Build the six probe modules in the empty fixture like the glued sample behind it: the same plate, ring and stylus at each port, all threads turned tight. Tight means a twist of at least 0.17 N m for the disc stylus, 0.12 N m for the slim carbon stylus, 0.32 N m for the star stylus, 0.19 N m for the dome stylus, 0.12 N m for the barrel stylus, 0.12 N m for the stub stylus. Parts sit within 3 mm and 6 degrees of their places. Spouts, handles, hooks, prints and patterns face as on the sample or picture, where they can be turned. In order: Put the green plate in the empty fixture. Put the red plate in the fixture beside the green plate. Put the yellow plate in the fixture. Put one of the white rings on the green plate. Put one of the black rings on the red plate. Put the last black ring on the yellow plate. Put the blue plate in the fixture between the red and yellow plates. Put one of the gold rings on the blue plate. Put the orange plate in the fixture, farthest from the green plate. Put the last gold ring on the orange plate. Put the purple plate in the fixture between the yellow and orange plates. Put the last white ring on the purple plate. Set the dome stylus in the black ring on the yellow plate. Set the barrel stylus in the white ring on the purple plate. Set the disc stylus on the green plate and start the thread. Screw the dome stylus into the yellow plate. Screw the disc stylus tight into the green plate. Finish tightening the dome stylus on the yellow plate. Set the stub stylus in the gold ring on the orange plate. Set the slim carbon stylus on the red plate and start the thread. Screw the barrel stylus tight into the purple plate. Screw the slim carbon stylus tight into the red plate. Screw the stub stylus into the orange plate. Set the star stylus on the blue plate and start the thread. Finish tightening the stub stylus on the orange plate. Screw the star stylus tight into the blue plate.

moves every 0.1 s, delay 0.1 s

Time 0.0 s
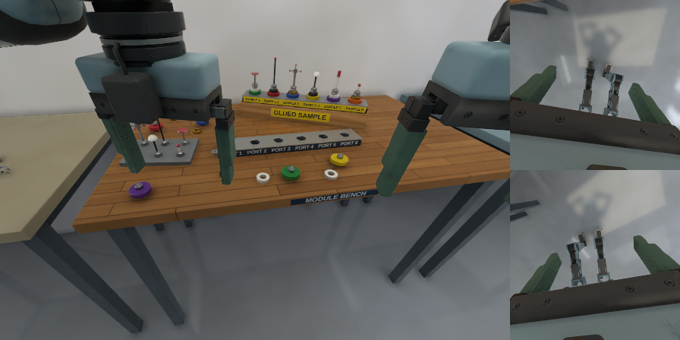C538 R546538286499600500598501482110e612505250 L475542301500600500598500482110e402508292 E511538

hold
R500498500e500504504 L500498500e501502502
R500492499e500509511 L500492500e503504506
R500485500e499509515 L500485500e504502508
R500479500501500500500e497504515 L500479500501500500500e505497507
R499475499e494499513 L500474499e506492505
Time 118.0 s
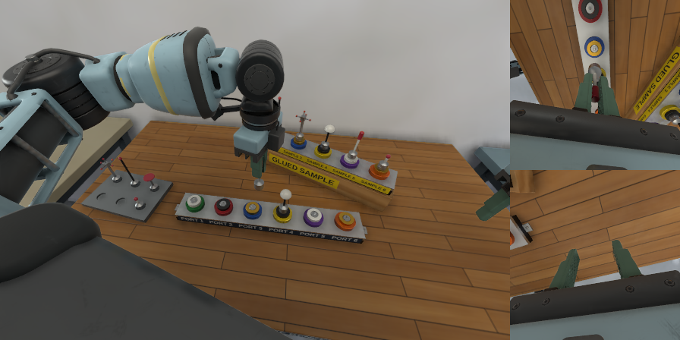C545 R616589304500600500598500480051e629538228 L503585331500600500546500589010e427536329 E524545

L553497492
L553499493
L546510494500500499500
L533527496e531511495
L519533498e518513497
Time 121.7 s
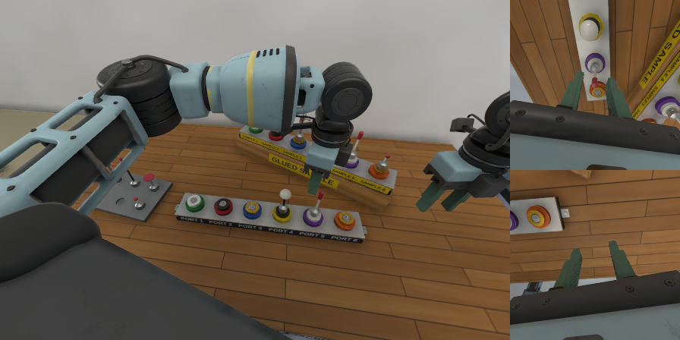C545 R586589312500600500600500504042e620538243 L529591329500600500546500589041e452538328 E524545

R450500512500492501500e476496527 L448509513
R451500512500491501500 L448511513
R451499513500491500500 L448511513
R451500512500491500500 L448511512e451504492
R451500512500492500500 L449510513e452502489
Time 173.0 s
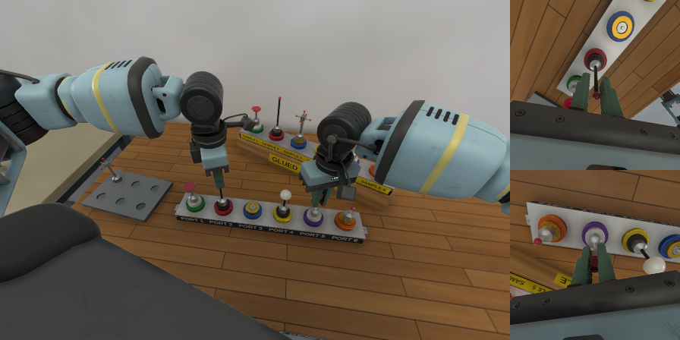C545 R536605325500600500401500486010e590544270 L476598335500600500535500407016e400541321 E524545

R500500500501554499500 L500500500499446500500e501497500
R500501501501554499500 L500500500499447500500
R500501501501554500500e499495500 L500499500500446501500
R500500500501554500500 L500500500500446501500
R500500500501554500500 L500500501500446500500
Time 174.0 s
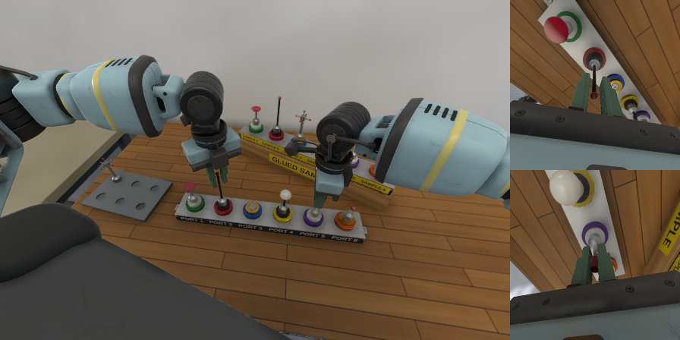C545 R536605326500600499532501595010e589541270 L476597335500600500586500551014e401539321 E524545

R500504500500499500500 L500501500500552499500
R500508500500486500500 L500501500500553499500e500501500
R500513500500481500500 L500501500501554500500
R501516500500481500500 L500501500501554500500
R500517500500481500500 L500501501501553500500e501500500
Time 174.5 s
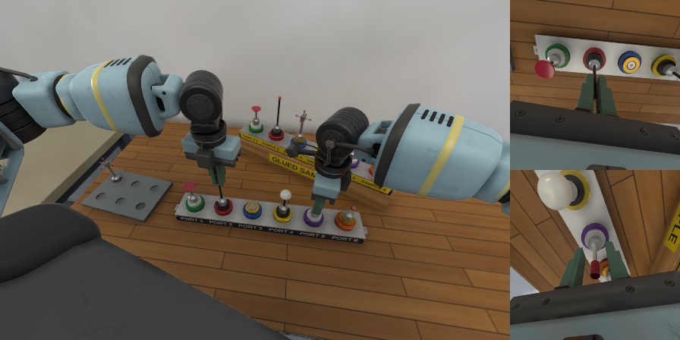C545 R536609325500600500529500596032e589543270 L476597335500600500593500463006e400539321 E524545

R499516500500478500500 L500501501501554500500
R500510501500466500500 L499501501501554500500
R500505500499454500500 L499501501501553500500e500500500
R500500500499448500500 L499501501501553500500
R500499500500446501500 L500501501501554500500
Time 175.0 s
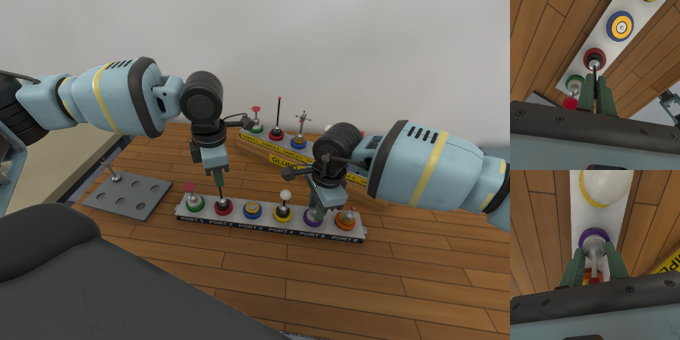C545 R536616326500600500472500596032e589547270 L476598335500600499518499402005e400540321 E524545

R500499500500446501500 L500501501501554500500e499500500
R500500500499446500500 L500501501501554500500
R499500501499446500500 L500501501502554499500
R499500501500446500500 L500501501501554499500e500501500
R500500500500446500500 L500501501501553499500
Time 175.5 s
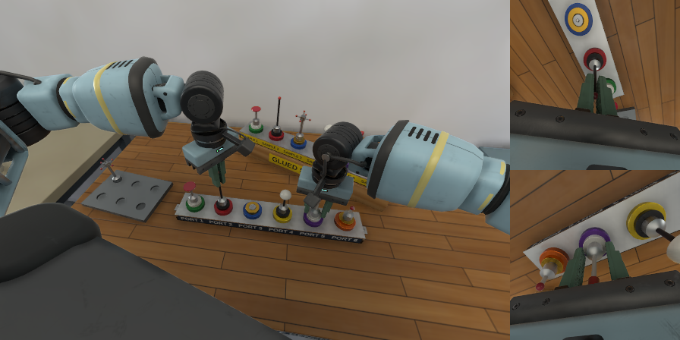C545 R536615326500600500403500526032e589548270 L476597335500600499425499434005e400541321 E524545

R501500500499447500500 L500501501502553499500
R501500500499446500500e500498500 L500501501502554499500e499499500
R500501500499446501500 L500501501501554499500
R500500500500446501500 L500501501501554500500
R500500501500447500500 L500501501501554500500e500500500
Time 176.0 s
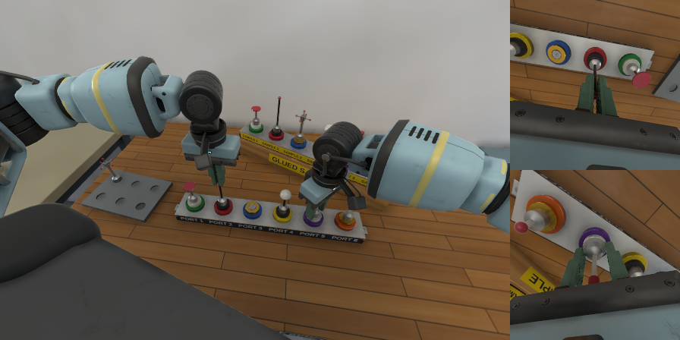C545 R536615325500600500428500431032e589548270 L476597335500600499404500530006e400541321 E524545

R500500501499447500500 L500501501501554500500
R500500500499446500500 L500501501501551499500
R500500500500447500500 L500501501501534500500
R500501500500446500500 L500501500501514500511
R500501500499446500500 L500501501501484500500e501498500
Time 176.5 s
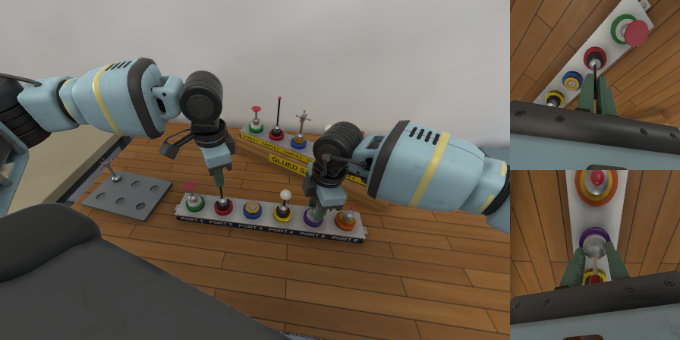C545 R536615326500600500521500402032e589548270 L476597335500600499464501593005e400542321 E524545

R500500500499446500500 L500500501500459500500
R500499500499447500500 L500499500500448500500
R500500500499446500500 L500500499500446500500e501499500
R499500500499446501500 L500500500499447500500
R499500500499447501500 L500500500499447500500e501497500
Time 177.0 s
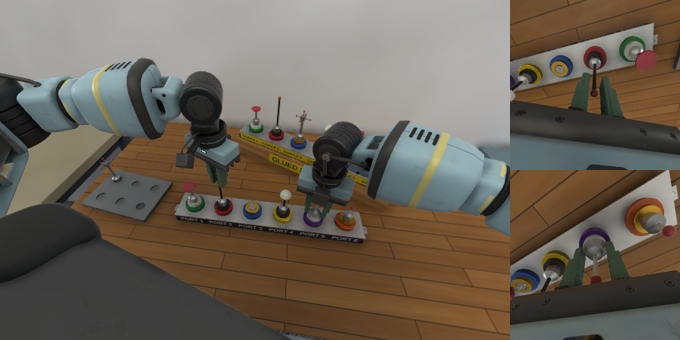C545 R537615325500600500595500468032e589549270 L476598335500600500413500549016e400542321 E524545

R500501500500447500500 L500500500499446501500
R500500500500449500500 L500500500500446501500
R500500500499465500500 L500500500500446500500e501499500
R500500500500486500468 L500500500500446500500
R500500500500514500500 L500500500499446500500
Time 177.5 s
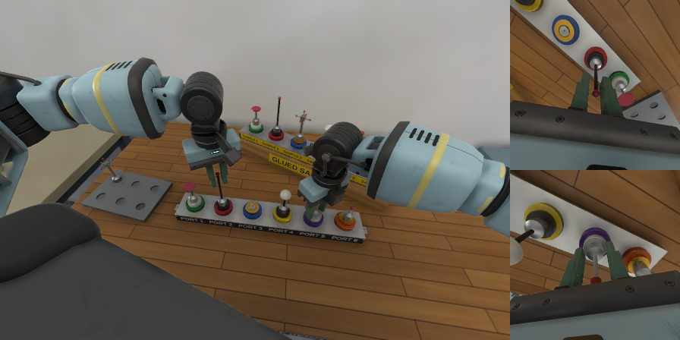C545 R536615326500600500584500554032e589549270 L476598335500600500412500452016e400541321 E524545

R501500500500538500500 L500500500499446500500e500498500
R500500500501549500500e499496501 L500500500500446500500
R500500500501551499500 L500499500500447500500
R500500500500551499500 L500500500499446500500
R500501500500547500500 L500501500499449500500
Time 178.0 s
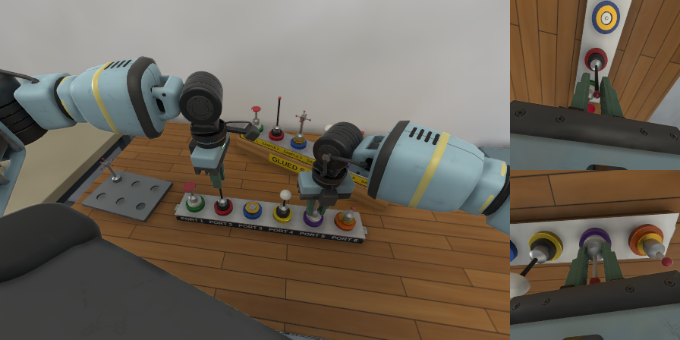C545 R536615326500600500600500493022e589548270 L476598335500600501495501400016e400540321 E524545

R500500500500529500500 L500500500499469500500
hold
L500500500500499500500
R500500500500500500500
R500500500500504500500 L500500500500496500500
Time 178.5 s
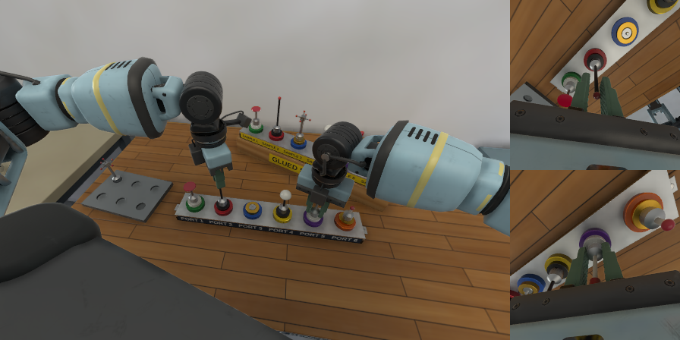C545 R536615326500600500587500450022e589548270 L476598335500600500542500409016e400541321 E524545

R500501500501521500500 L500500500500477500500e501496500
R500501500501540500500 L500500500500457501500
R500501500501548500500 L500500499499449501500
R499501500500550500500 L500500500499447500500e501498500
R499501500500551500500 L500500501500446500500
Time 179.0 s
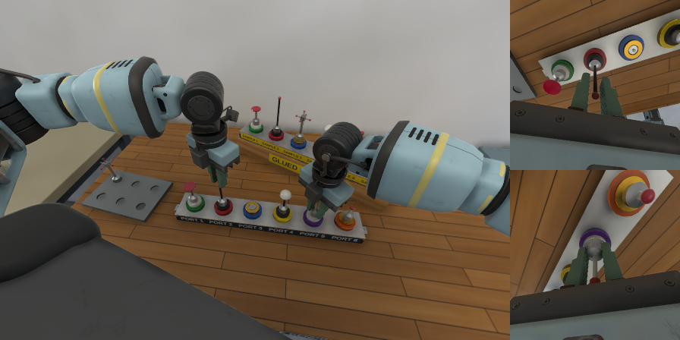C545 R536615326500600500552500414022e589549270 L476598335500600500583500444016e401540321 E524545

R499501500501551500500 L500499501500446500500
R499501500501550500500e501497500 L499500500499446500500
R499501500501550500500 L499500500499449500500e498497499
R499501500501551500500 L500500500500465500500
R499501501501551500500 L501499500501486500483
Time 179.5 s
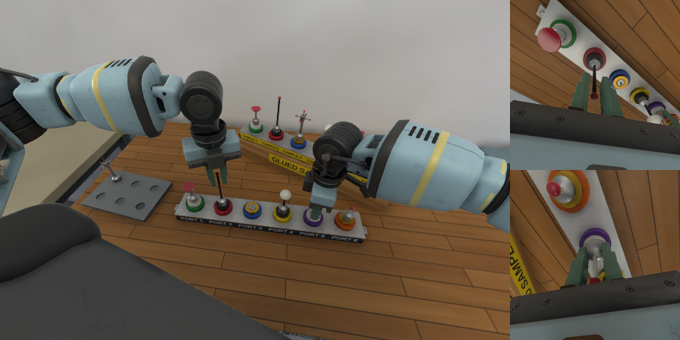C545 R536615325500600500460500409022e589547270 L476598335500600499592500540016e400539321 E524545

R499501501501550500500 L500501500500516500500
R499501501501547500500 L499501500500541500500
R499501501501533500500 L499501500500552500500e500500500
R500501501500517501500 L499501501500550500500
R500501501500507501500 L500501501500531500500
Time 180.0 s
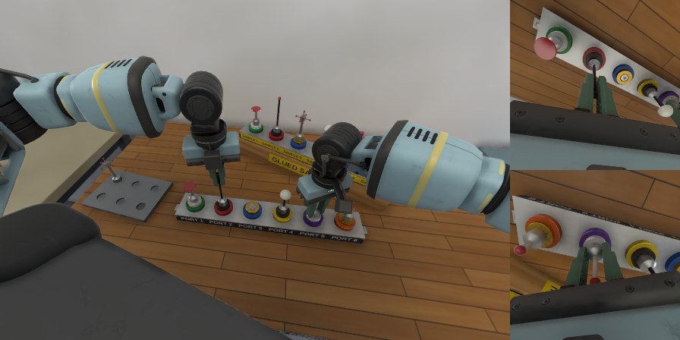C545 R536615325501600500405501470022e589548270 L476598335501600500600499503006e400539321 E524545

hold
L500501501501502501500
hold
R499501501500503500500 L499501501500504500500
R499501501501521500500 L499501501501522500500
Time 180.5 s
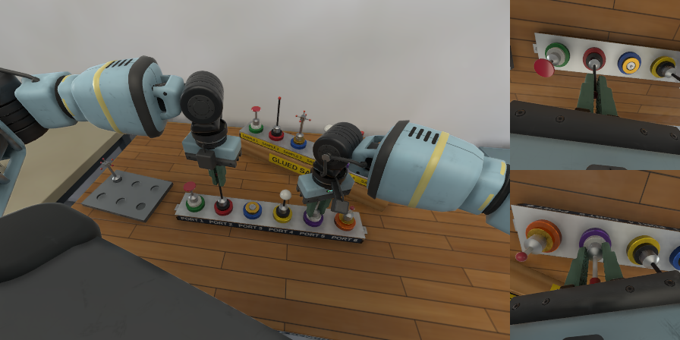C545 R537615326500600500403500476022e589548270 L476597335500600500597500475006e401540321 E524545

R499501501501538500500 L499501501501538500500
R500501501500530500500 L500501501501529500500
R500501500500513500500
L500501501501502500500
hold
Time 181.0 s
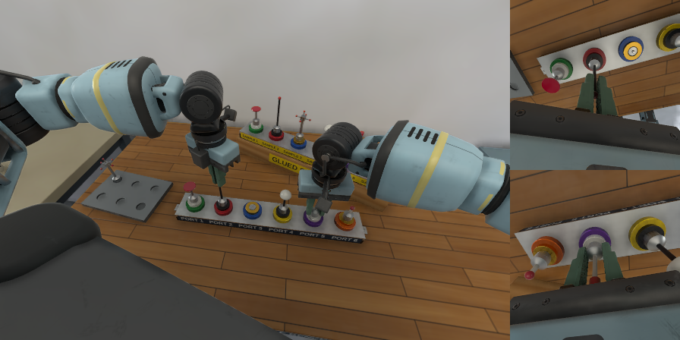C545 R536615326500600501401500510022e589548270 L476597335500600500579500439006e400541321 E524545

hold
R500500500499504500514 L499501500500522500500e501497500
L499501500501545500500
L499501500501553500500
L500501501501553500500e500499500
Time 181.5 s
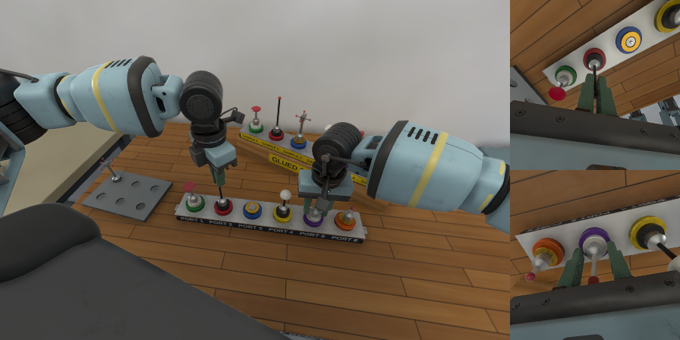C545 R536615325500600500401500513036e589548270 L476597335501600500555500416005e400540321 E524545

R500495500 L500501501501553500500
R500488500 L500501501501554500500
R500478501 L500501501501554500500
R500471501 L500501501502554500500e500500500
R500468500 L500501501502553499500
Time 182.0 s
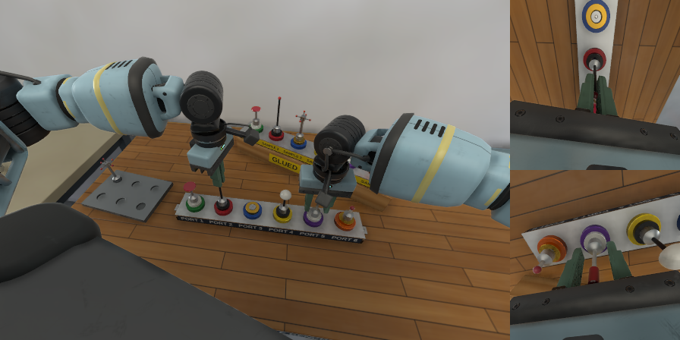C545 R536610326500600500401500514036e589545270 L476598335500600499457499410005e400541321 E524545

R500468500 L500501501501554499500
R500476500 L500501501501554500500e499499500
R500484501500496501500 L500501501501554500500
R500493501500478501500 L500501501501554499500
R500498501500459500500 L500501501501554499500
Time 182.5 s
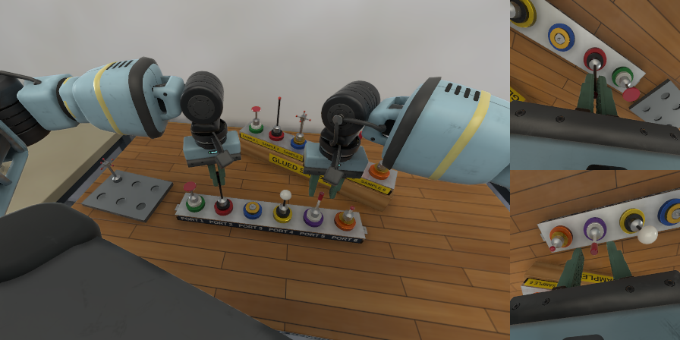C545 R536596326500600500401500511036e590538269 L476598335500600499401500489006e401541321 E524545

R500501500499451500500 L500501500501554500500e500499500
R500499500499452500500 L500501500501555500500
R502494500500463500500 L500501500500555500500
R506490499500475500500 L500501500500552500500e500500500
R519496497500481500500 L500501500500536500500
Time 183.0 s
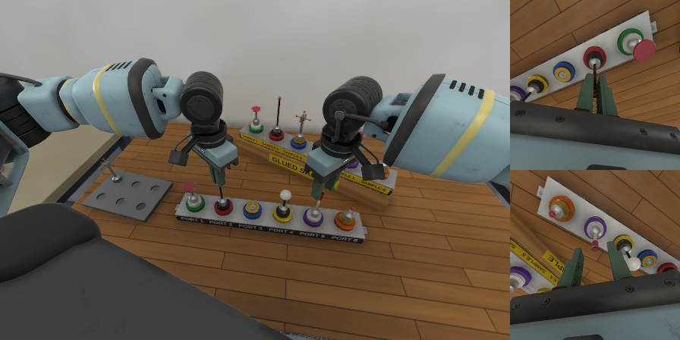C545 R537594326500600500422500437036e590538269 L476598335500600500438500579007e400542321 E524545

R532508495500483500500 L500501500500519500500
R538519495499483500500 L500501500500508500500
R535522495499483500500
R525518496500483500500 L500501500
R516512498500484500500
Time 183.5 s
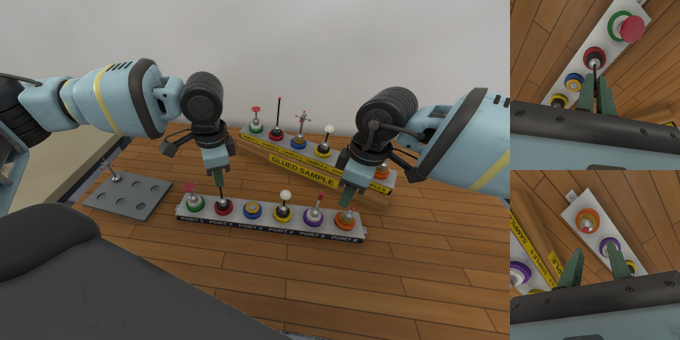C545 R552599323500600500448500415036e600542263 L476598335500600500469500595006e400542321 E524545

R507506499500490500500
hold
hold
R501506501 L500501500500478500511
R501513501 L500501500500454500500
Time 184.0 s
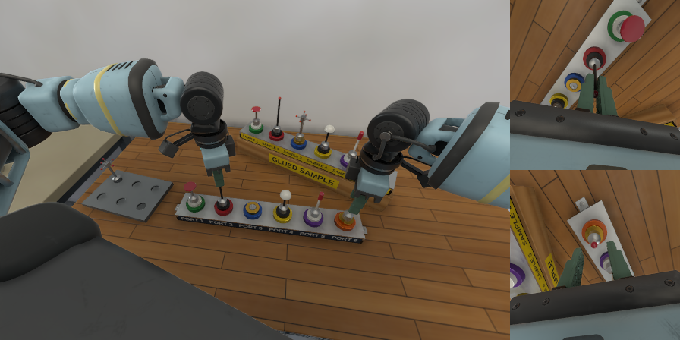C545 R557602323500600500462500408036e603544261 L476598335500600500469500595006e400542321 E524545

R501521500e499507501 L500501500499446500500e500498500
R500525500 L500499500499446500500
R500522500 L500499501500445500500
R500514500500500500464 L500500500500445500500
R500506500 L500500500500445500500e501497500
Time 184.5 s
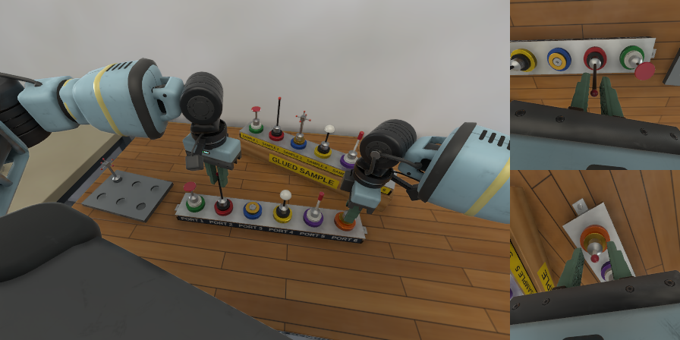C545 R557613323500600500462500408036e603548261 L476598335500600500404500529017e400542321 E524545

R500502499500502500500 L500500500499445501500
R500501500500505500500 L501500500499445500500
R501501500500509500500 L501500500500445500500e500498500
R500501500500526500500 L500500500500445500500
R500501500500544500500 L500500500499445500500
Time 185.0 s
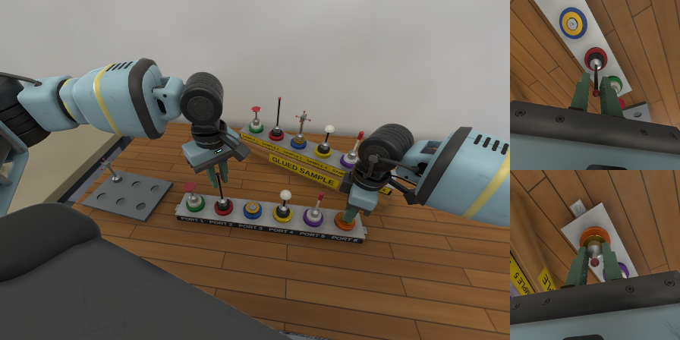C545 R557614323500600500455500411022e603549261 L476598335500600500427500432017e400541321 E524545

R500501500500551500500 L500500500499446500500e500498500
R500501500500553499500 L500500501499446500500
R500501500500553499500 L500499500499445500500
R500501500501553499500e500498500 L499500500499445501500
R500501500501553500500 L500500500499446501500
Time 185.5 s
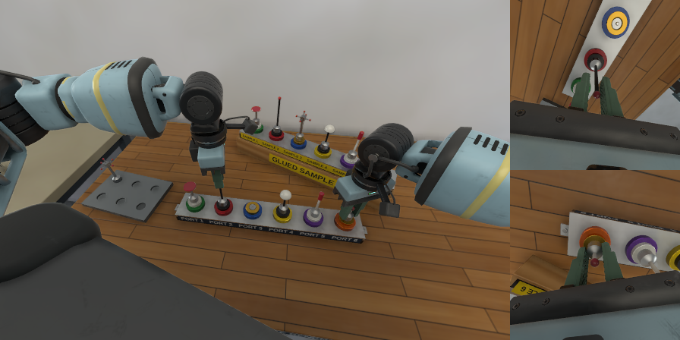C545 R557614323500600500402500482022e603550261 L476598335501600500522500402017e400541321 E524545

R500501500501553500500 L501500500500445500500e500497500
R500501500500553500500 L500500500500445500500
R500501500500553499500 L500500500499446500500
R500501500500553499500e499498501 L500500500499445500500e500497500
R500501500500552499500 L500500500500445501500
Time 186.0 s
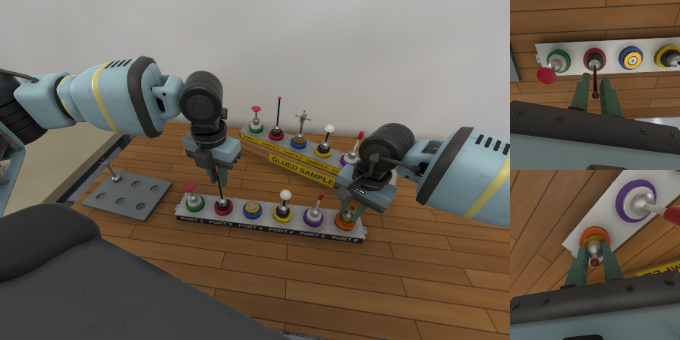C545 R557614323500600500433500574022e603549261 L476597335500600500595500470017e400540321 E524545

R500502500501553499500 L500499500500445501500
R500502500501554500500 L500500500499447500500
R500502500500553500500 L500501501500461500500
R500502500500550499500 L500500501500479500483e501497500
R500502500500534499500 L500500500500511499500
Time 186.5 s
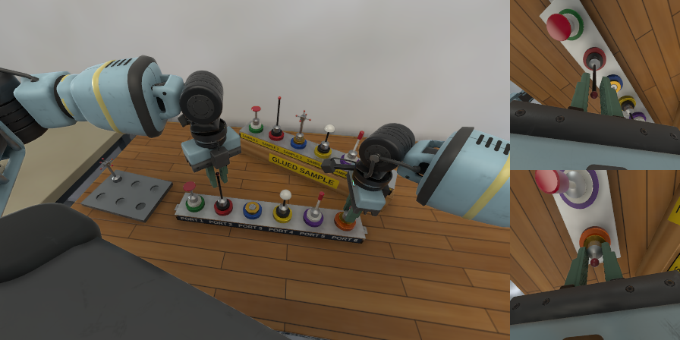C545 R557614323499600500527500596022e603549261 L476597335500600500580500559017e401540321 E524545

R500502500500513500510 L500500500500537499500
R500502500500484500500 L500500500500534500500
R500502500500463500500 L500500500500518500500
R500499501500472500500 L500500500500508500500
R500499500500490500500
